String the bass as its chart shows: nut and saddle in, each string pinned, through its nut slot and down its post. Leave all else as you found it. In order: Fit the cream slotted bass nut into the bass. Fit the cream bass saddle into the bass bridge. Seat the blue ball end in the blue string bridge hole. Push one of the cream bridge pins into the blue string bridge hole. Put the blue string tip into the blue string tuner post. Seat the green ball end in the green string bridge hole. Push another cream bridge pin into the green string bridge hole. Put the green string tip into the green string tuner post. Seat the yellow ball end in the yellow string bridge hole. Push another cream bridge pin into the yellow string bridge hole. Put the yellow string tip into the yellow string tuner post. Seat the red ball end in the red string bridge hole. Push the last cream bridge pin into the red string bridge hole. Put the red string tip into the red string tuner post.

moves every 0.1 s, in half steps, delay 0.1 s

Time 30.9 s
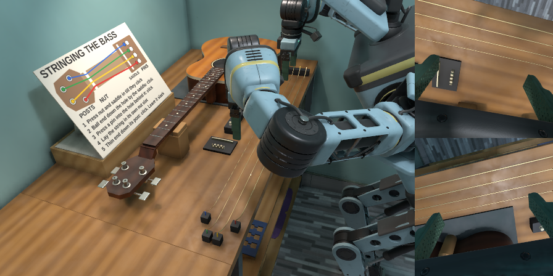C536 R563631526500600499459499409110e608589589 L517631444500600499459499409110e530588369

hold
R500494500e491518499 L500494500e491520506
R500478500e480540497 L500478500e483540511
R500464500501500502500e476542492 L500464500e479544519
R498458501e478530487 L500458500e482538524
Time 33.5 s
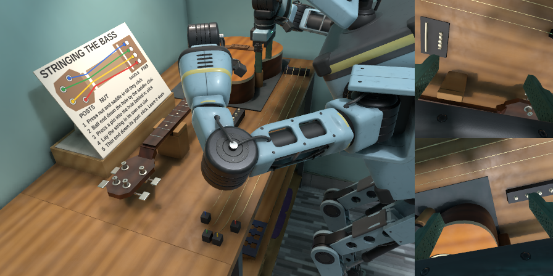C536 R540621524500600499459499409110e579601583 L494621441500600500459500409110e503599372

hold
E497492
E491476
E486463
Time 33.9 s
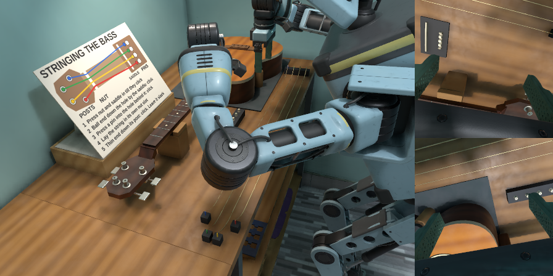C536 R540621524500600499459499409110e579601583 L494621441500600500459500409110e503599372

E487464
hold
hold
hold
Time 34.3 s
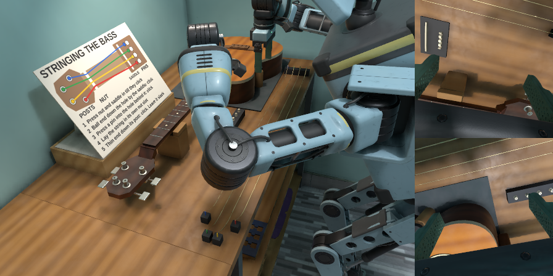C536 R540621524500600499459499409110e579601583 L494621441500600500459500409110e503599372

hold
hold
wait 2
L500502504500482500460e502486495
L502506508500460500460e505468491
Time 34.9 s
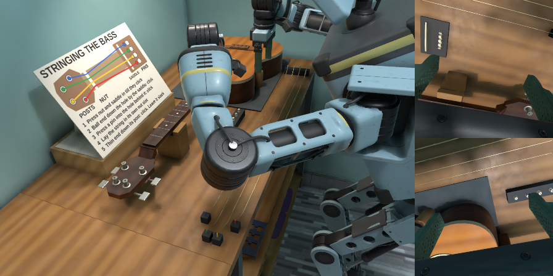C536 R540621524500600499459499409110e579601583 L494621441500600500460500408110e503599372

L502506510500438500462e508452488
Re500500500 L502508510500420500500e510446489
L501510513502414499500e506462499
L501512517502412499500e499488507
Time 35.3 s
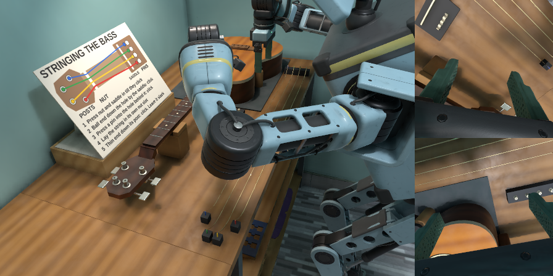C536 R540621524500600499459499409110e579601582 L494623443500600499511499401065e504589370

L502514519500412500500e495498513
L503516521500412500500e495496513
L502516523502412499500e495494518
L504518527502414499500
